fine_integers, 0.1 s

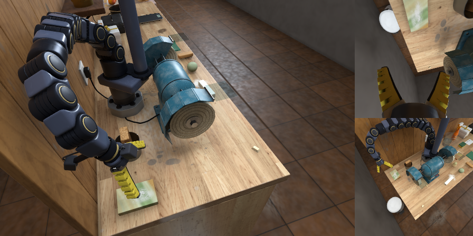R 357 378 231, -31 25 -92, -88 -44 18, 79. Camera 526 600 630, -61 -38 -70, -47 88 -7
35697,37811,23112,-25508,16455,6307,7880

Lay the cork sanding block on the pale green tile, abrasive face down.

33497,35436,20812,-26109,15660,5649,7813
